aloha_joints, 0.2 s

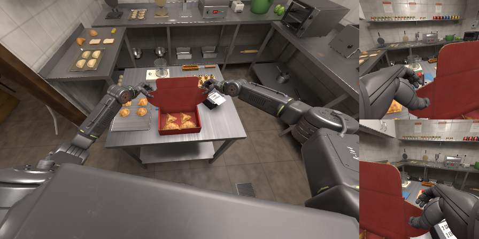R joints 71 31 -91 72 86 -18 38, 651 -40 217, -2 63 -78, 98 16 11, 32, tips 13 17 105, 18 61 105, 3 61 105, -10 62 102, -23 65 92. L joints 15 40 -15 102 42 -47 50, 582 248 215, 28 -56 -78, -94 -32 -10, 33, tips 13 -16 105, 17 -61 105, 3 -61 105, -10 -61 102, -24 -61 92. Torso joints 935. Base. Head 9 58. Camera 124 12 710, 52 9 -85, 16 -99 0
[0.255, 0.705, -0.266, 1.777, 0.727, -0.822, 0.877, 0.41, 0.013, -0.016, 0.105, 0.017, -0.061, 0.105, 0.003, -0.061, 0.105, -0.010, -0.061, 0.102, -0.024, -0.061, 0.092, 1.236, 0.542, -1.594, 1.251, 1.498, -0.320, 0.671, 0.40, 0.013, 0.017, 0.105, 0.018, 0.061, 0.105, 0.003, 0.061, 0.105, -0.010, 0.062, 0.102, -0.023, 0.065, 0.092, 0.935, 0.000, 0.000, 0.000, 0.162, 1.007]

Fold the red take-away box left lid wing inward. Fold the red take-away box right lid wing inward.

[0.253, 0.692, -0.273, 1.770, 0.711, -0.814, 0.879, 0.31, 0.013, -0.020, 0.105, 0.017, -0.056, 0.105, 0.003, -0.056, 0.105, -0.010, -0.057, 0.102, -0.024, -0.056, 0.092, 1.227, 0.531, -1.597, 1.243, 1.481, -0.309, 0.683, 0.30, 0.013, 0.021, 0.105, 0.018, 0.056, 0.105, 0.003, 0.056, 0.105, -0.010, 0.057, 0.102, -0.023, 0.061, 0.092, 0.935, 0.000, 0.000, 0.000, 0.163, 1.007]
